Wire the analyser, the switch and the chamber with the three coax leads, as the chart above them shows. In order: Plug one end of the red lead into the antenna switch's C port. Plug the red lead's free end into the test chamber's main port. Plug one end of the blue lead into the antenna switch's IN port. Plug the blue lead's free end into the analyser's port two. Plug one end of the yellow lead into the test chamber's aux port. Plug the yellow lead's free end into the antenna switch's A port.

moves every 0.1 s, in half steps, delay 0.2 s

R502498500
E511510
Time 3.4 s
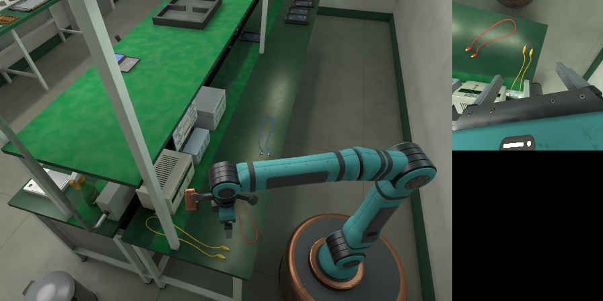C548 R497723371500600500511500401110

E536535
E568567
E592591
E596595
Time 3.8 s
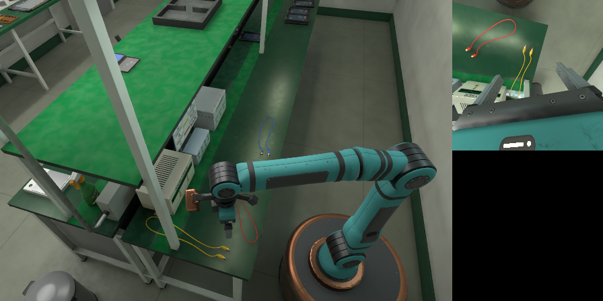C548 R497723371500600500511500401110

E577577
hold
hold
hold
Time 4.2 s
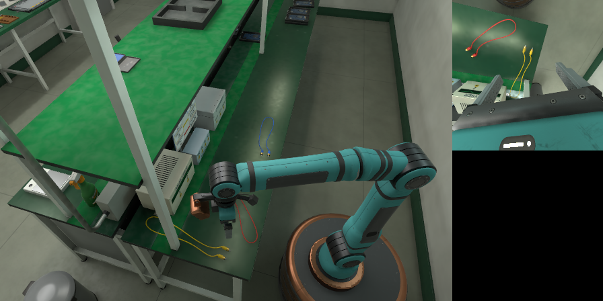C548 R497723371500600500511500401110

hold
hold
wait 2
R505502523500502504500
R511504548499504510500
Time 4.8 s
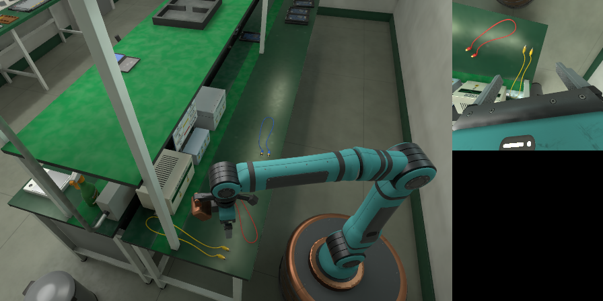C548 R497723371500600500511500401110

R515510578498508520500
R520512599497514530500
R520514612498518538500
R519514620499520542500
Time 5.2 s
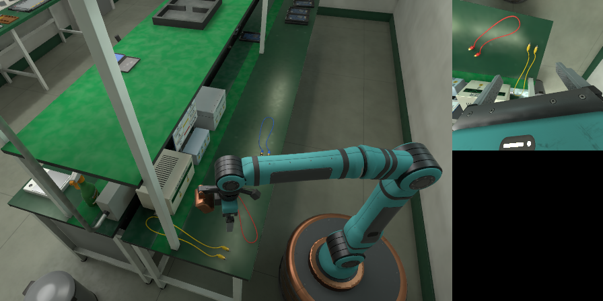C548 R498724382491600499507500400110

R518512623502520544500
R518512624503520546500
R520512624505520546500
R519512625506520546500
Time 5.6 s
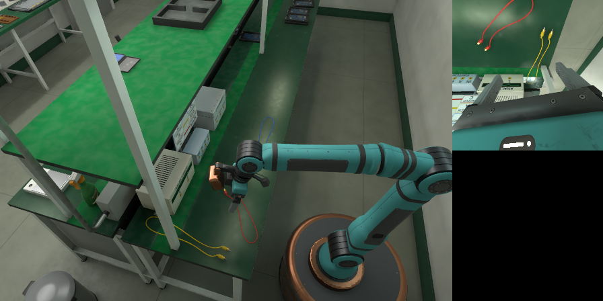C548 R501727402467594501496499400110

R521512625507520544500
R520510627508520543500
R522510626509520543500
R522510628511522545500
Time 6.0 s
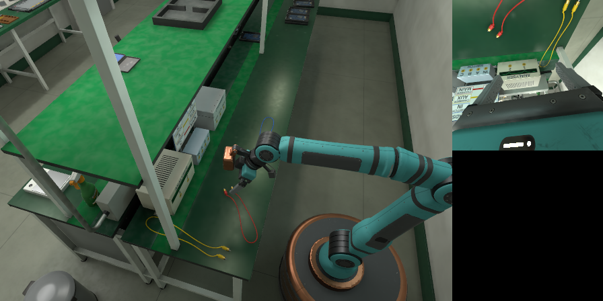C548 R504729420447585507486499401110

R523510628512522543500
R524508624513520540500
R523506612510516533500
R520506594508512523500
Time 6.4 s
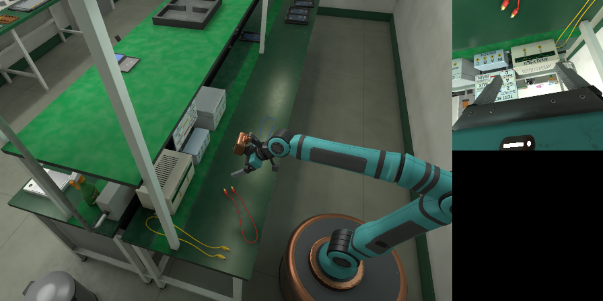C548 R507731442429568518475499403110

R514506563506508513500
hold
hold
hold
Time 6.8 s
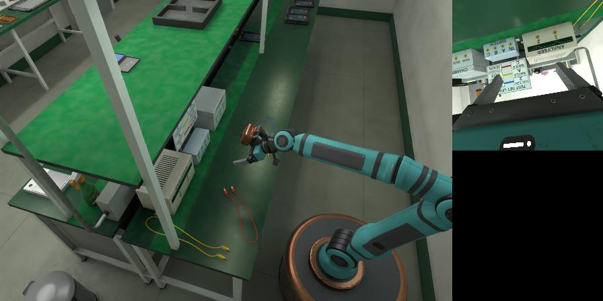C548 R510733456422558525469500405110

hold
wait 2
R503496501
R504494501
hold
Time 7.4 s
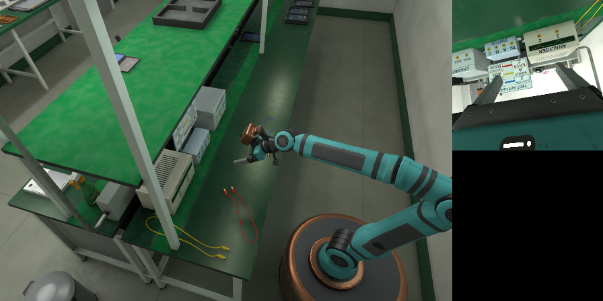C548 R510733457422557526468500405110

R504496499
hold
hold
R496514493500506500460
R487530487499512498460
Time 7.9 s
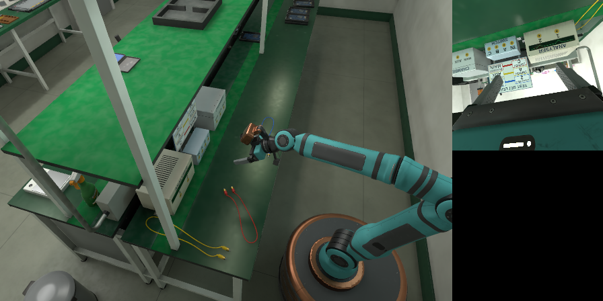C548 R510732457422557526468500405110

R483544481497520497460
R482546481499524496460
R484544481499528496461
R483544481498528496500
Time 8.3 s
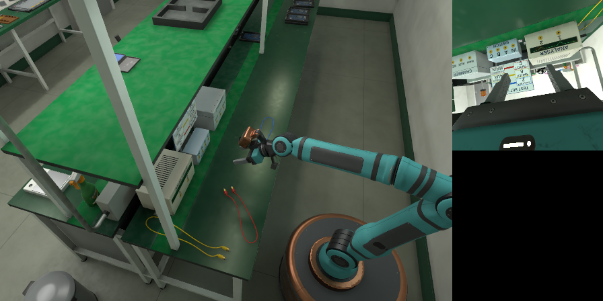C548 R508737455425558530463500407068

R482542482496528497500
R484542484496528497500
R484548481497532495500
R484554479497534495500
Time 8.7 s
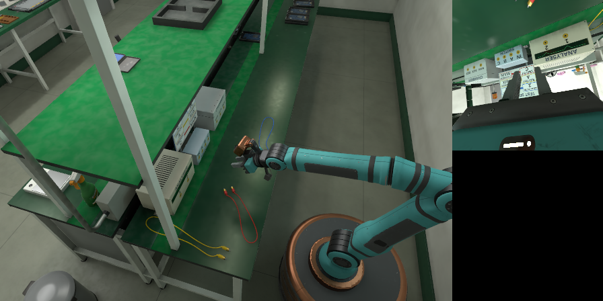C548 R505745452432561541449500414029

R480560480496538495500
R480566478496542495500
R479568476495546497500
R480572475494546497500
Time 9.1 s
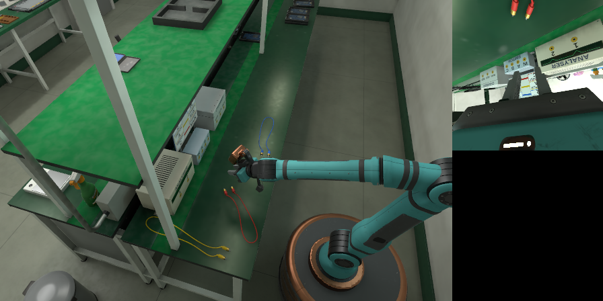C548 R501755448444564553431500428029

R481574476494546498500
R485576476494546495500
R487576480493542496500
R491574483495534497500
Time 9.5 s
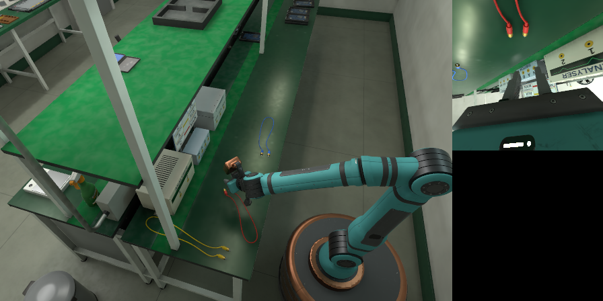C548 R498766444459566563416500446029

R496560489496524498500
R500536494498514499500
hold
hold
